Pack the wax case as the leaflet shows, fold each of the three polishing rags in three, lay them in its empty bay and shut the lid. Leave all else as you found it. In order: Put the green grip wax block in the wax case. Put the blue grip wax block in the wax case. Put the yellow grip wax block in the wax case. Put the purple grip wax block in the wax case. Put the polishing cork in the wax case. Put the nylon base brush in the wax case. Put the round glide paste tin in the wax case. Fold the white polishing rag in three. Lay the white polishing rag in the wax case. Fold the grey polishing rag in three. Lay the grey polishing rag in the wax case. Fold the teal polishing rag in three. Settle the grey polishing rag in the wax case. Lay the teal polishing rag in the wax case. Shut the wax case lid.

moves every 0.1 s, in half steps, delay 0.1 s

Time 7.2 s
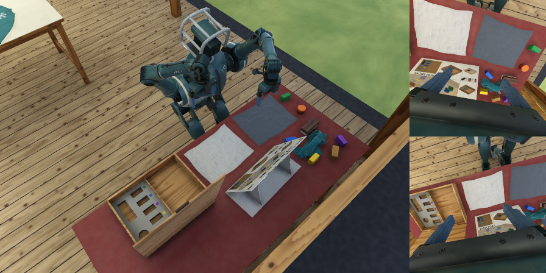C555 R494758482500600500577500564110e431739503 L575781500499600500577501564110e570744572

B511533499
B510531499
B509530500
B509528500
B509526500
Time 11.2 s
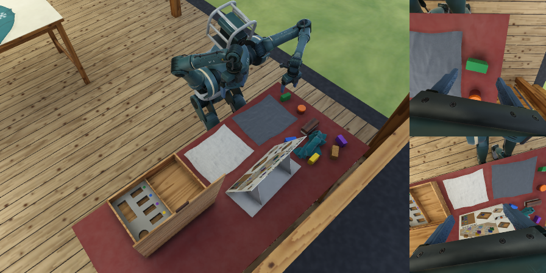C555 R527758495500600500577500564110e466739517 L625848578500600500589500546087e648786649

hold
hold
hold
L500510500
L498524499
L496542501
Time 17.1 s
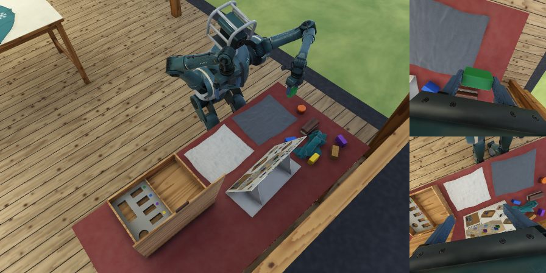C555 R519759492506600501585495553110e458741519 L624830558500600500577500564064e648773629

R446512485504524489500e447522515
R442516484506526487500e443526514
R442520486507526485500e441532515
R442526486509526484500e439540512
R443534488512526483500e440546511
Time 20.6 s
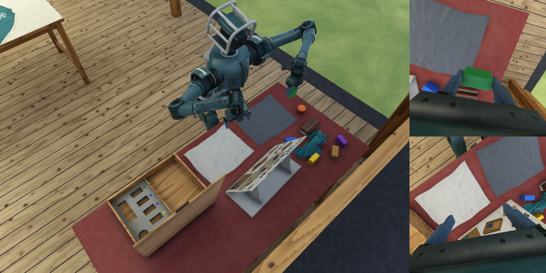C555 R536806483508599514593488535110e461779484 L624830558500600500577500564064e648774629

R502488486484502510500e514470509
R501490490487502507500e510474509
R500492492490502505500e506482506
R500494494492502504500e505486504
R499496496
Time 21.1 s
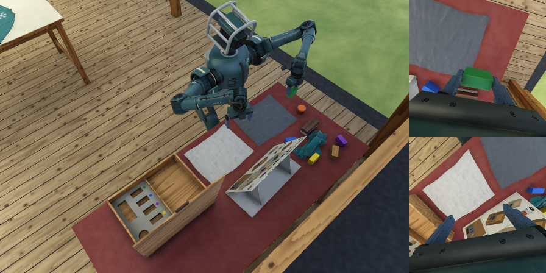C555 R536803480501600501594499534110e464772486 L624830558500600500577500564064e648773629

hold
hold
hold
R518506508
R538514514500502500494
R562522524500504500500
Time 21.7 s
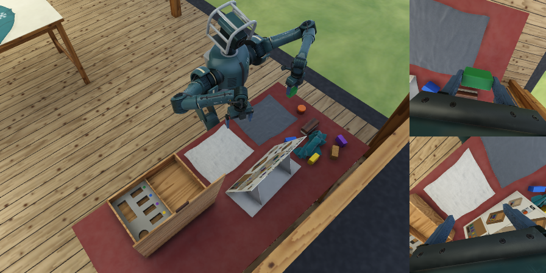C555 R537803480500600500594500534110e466771486 L624830558500600500577500564064e648773629

R577526528500506500496e564478497
R586530533500508500500
R586530533500508500496
R586530533500508500500
R584530533500506500496
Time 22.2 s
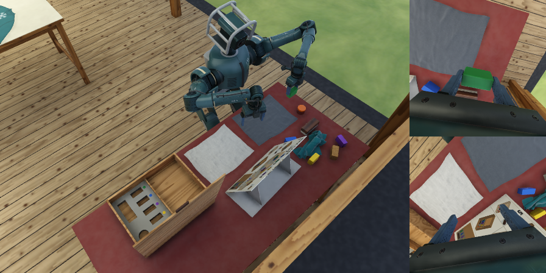C555 R557810487499600500596500528097e483766485 L624830558500600500577500564064e648774629

R586530533501506498500e581492509
R584530533501508498496
R584530533499508497500
R587530531498508499497
R585532529500506500500
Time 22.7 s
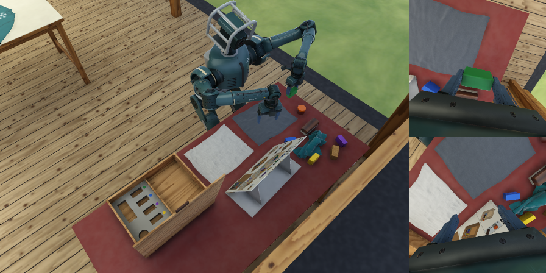C555 R581819497500600500598500521086e509766488 L624830558500600500577500564064e648773629

R583534522501506498500e582514526
R580540504501506498500
R579544489500508500500
R579548481500508500500
R576550478498506499500
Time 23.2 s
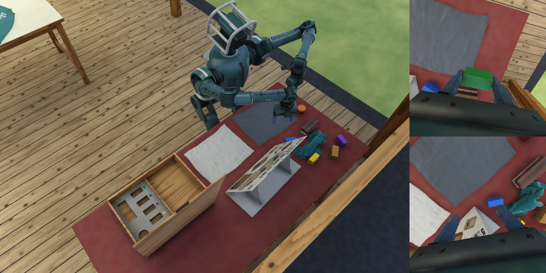C555 R601828499499600500599501515086e526771493 L624830558500600500577500564064e648774629

R570554476498506499500
R560558477
R540560479
R518558483e517532507
R506548487
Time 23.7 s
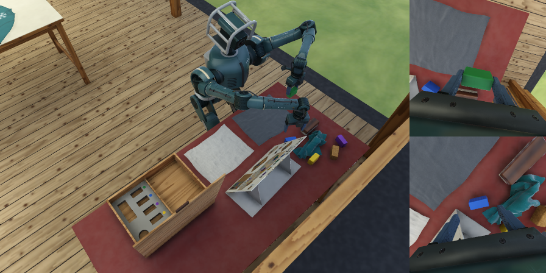C555 R618842494499600500599501511086e543785501 L624830558500600500577500564064e648774629

R502534492
R499518496500502500500
hold
hold
hold
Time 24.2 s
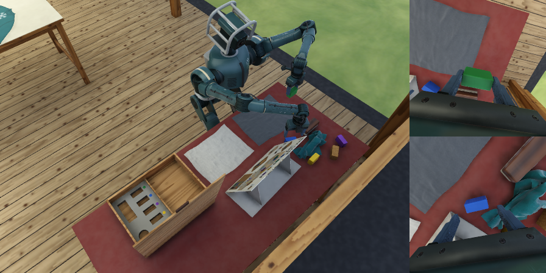C555 R619849492499600500599501510086e544788500 L624830558500600500577500564064e648774629

R500510500
R497522501
R496538501500498500500
R494548500
R496548501501498498500
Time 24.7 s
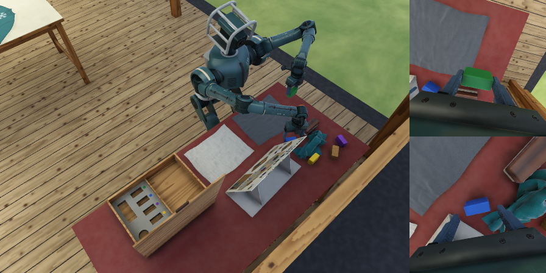C555 R618855492500600500599500511086e544790499 L624830558500600500577500564064e648774629

R496540501
R496528501
R497518501
R500510500
R500504500
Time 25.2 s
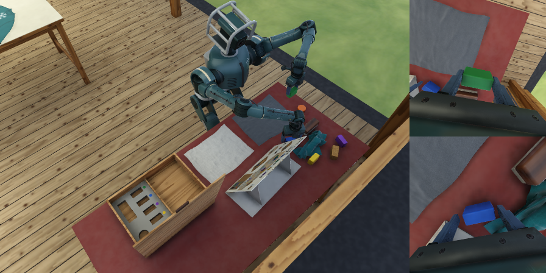C555 R617863492500600500599500512086e543795497 L624830558500600500577500564064e648774629

R500500500500498500500
hold
hold
R500500500500500500496
hold
hold
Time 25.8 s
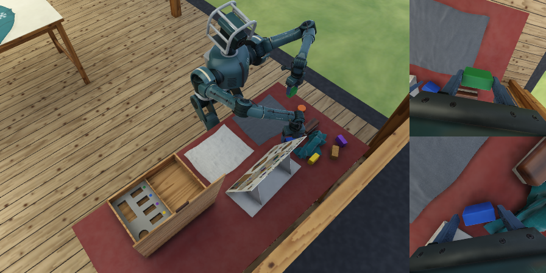C555 R617863492500600500599500513082e543795497 L624830558500600500577500564064e648774629

R500500500500500500496
hold
R500500500500500500496
hold
R500500500500500500496
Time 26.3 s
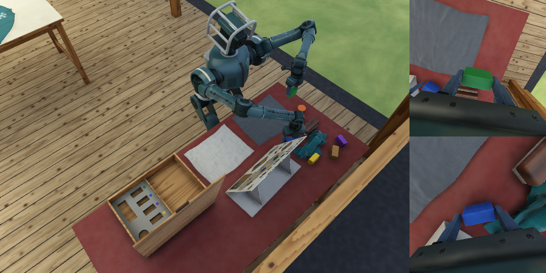C555 R617863492500600500599500513074e543795497 L624830558500600500577500564064e648774629

hold
R500500500500500500496
hold
R500500500500500500496
hold
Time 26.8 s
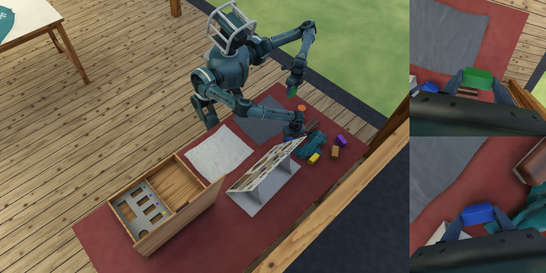C555 R617863492500600500599500513066e543795497 L624830558500600500577500564064e648774629

R500500500500500500496
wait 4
R499480504e501482503
R496456507
R492430512500502500500
R484418516500500500500
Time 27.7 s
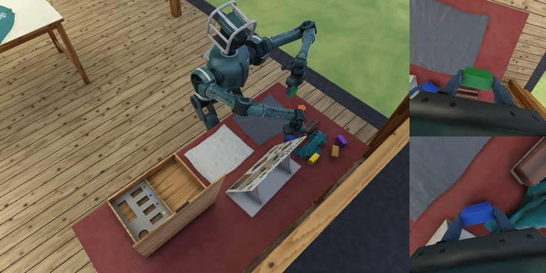C555 R616858493500600500599500512063e542790497 L624830558500600500577500564064e648773629

R465420518499490502500
R444432524500478500500e445440474
R429442526500472500500e432442470
R423446526502470501500e429452472
R421450525502470501500
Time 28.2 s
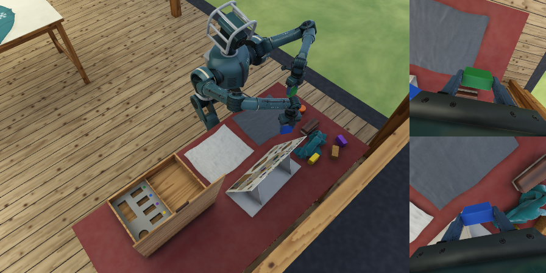C555 R606841498501600499597500524063e531778493 L624830558500600500577500564064e648773629

R422456522500470500500
R422470509500468500500
R424484495499466502500
R431496487501468503500 L500500500
R443498486501474503500e447500483
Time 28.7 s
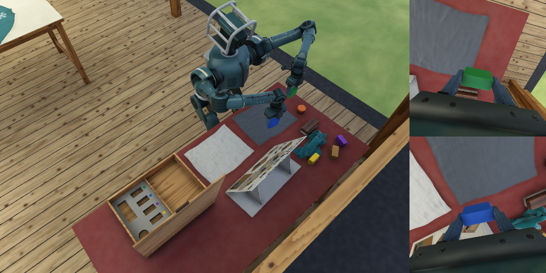C555 R585832502501600499586500551063e512771486 L624830558500600500577500564064e648774629

R459500491500480500500e459498489
R473500494500486500500
R485502495
R494500498
hold
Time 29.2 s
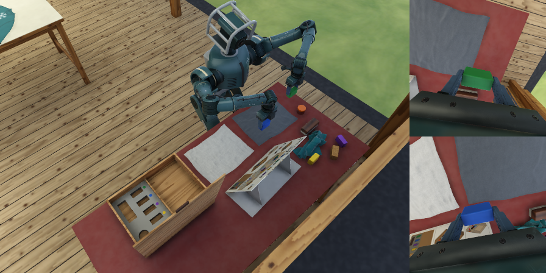C555 R575832499500600500577500564063e502772483 L624830558500600500577500564064e648773629

hold
hold
B500498500
B499496500
B499494500
B499493500
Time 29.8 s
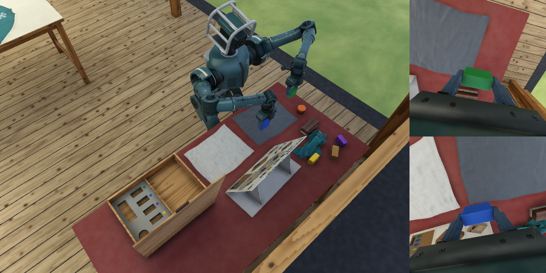C555 R575832499500600500577500564063e501772482 L623831558500600500577500564064e647773628

B499491500
B498489500
B498486500
B497484500
B497483500
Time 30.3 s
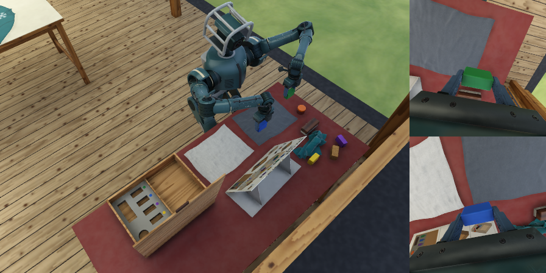C555 R570832496500600500577500564063e497772480 L619830555500600500577500564064e643773626

R500500500 B497481500
B497479500
B496478500
B496476500
B496474500
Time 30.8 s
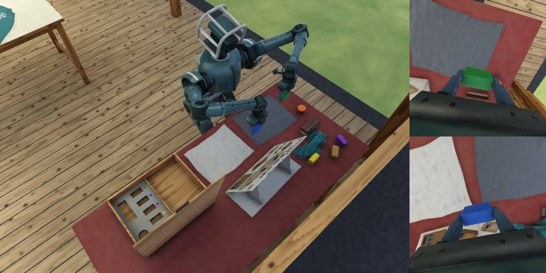C555 R560832491500600500577500564063e486772473 L609830549500600500577500564064e631773619

B496473500
B495472499
B495470499
B495468500
B495467500
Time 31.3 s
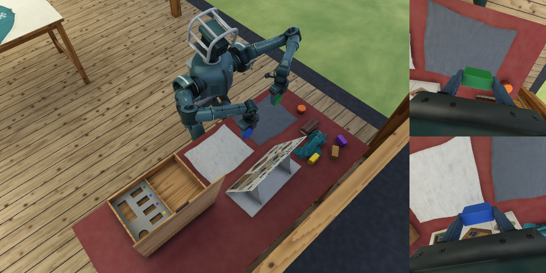C555 R548832484500600500577500564063e475772467 L597830542500600500577500564064e621773613

B495466500
B495465500
B494464500
B494463500
B494462500
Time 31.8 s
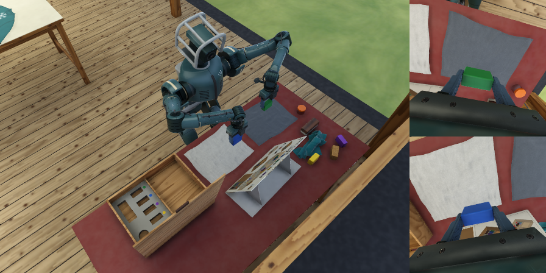C555 R533832474500600500577500564063e459772458 L582830533500600500577500564064e606773604

B494461500
B493460499
B493459500
B494459500
B494459500
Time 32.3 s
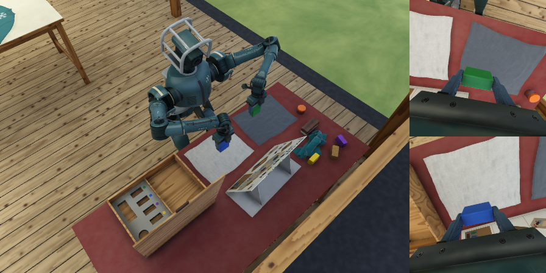C555 R513832463500600500577500564063e438772445 L561830521500600500577500564064e584773591

B493458499
B493458500
B493458500
B493458500
B493458500
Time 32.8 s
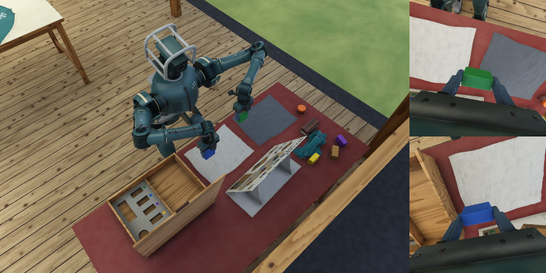C555 R495832452500600500577500564063e422772436 L544830511500600500577500564064e568773582

B493457500
B494457500
B494458499
B493459499
B493459500
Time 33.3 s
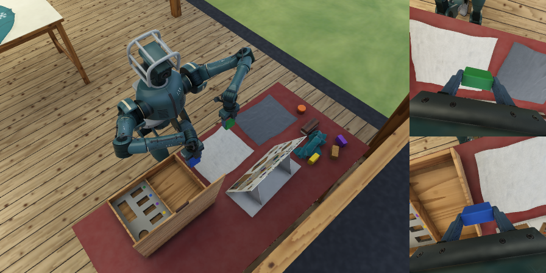C555 R474832440500600500577500563063e399772423 L523830498500600500577500564064e545773568

B493459500
B494460500
B494461500
B494461500
B494462500
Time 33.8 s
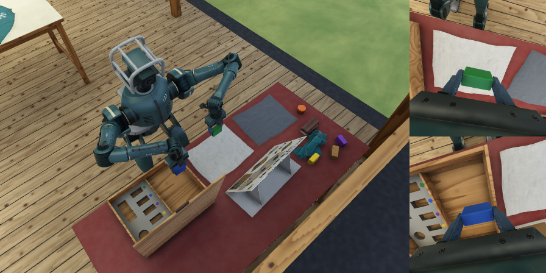C555 R457832430500600500577500563063e384772414 L506830489500600500577500564064e530773559

B494463500
B494465500
B494466500
B495467499
B495468499
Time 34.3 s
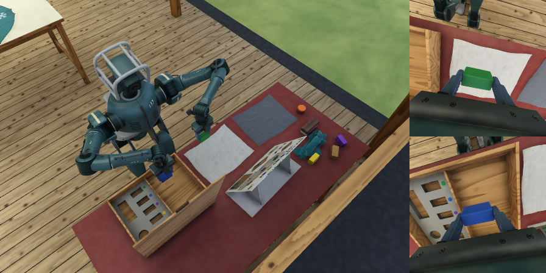C555 R440832421500600500577500563063e367772404 L489830479500600500577500564064e514773550

B495469500
B495471500
B496472500
B496474500
B496475500
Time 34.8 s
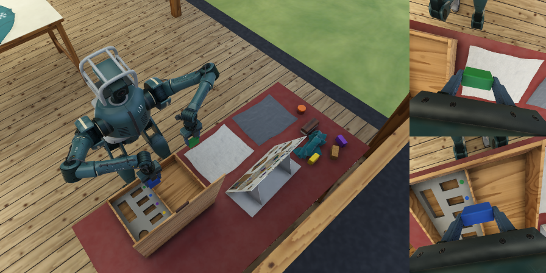C555 R426832412500600500577500563063e353772396 L475830471500600500577500563064e500773541

B496477500
B497479500
B497481500
B497482500
B497484500
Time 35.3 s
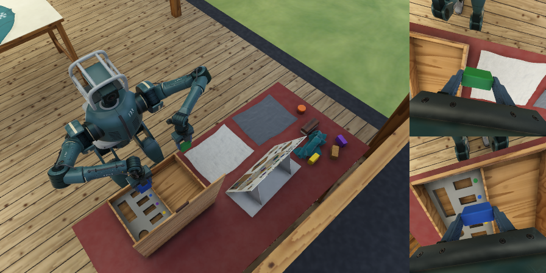C555 R415832406500600500577500563063e341772389 L464830464500600500577500563064e488773534

B498486500
B498488500
B499490500
B499491500
B499493500
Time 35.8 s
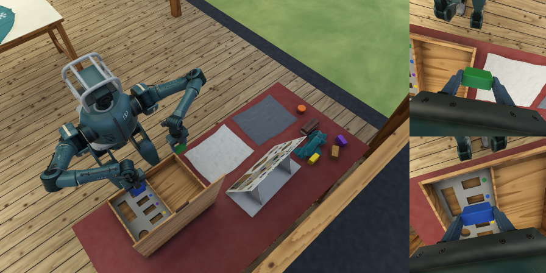C555 R409832402500600500577500563063e336772386 L458830461500600500577500563064e482773531

B499496500
B500498500
hold
hold
hold
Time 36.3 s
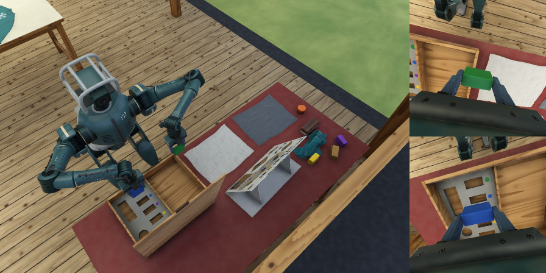C555 R408832401500600500577500563063e335772385 L457830460500600500577500563064e481773530

hold
R500512500
R500528500
R503548499
R503558499500498500500
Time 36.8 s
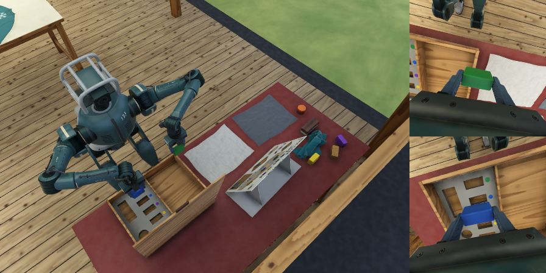C555 R408837401500600500577500563063e335774384 L457830460500600500577500563064e481773530

R503566499
R501564498500498500500e511524493
R503556499e510520495
R503548499e509516497
R502536501e507512498
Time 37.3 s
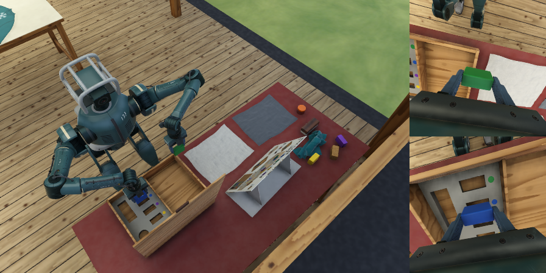C555 R409851401500600500577500564063e338779383 L457830460500600500577500563064e481773530

R500524500e503512497
R500510500
hold
R500498500500498500500
hold
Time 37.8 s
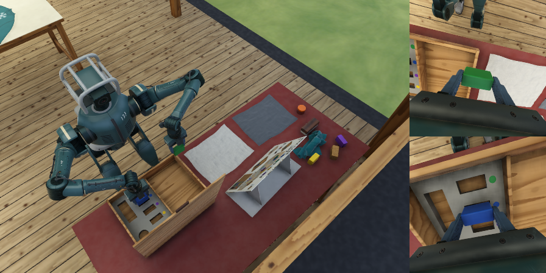C555 R409856401500600500576500565063e339782382 L457830460500600500577500563064e481773530

hold
R500500500
R500504500
R500508500
R500510500
R500508500
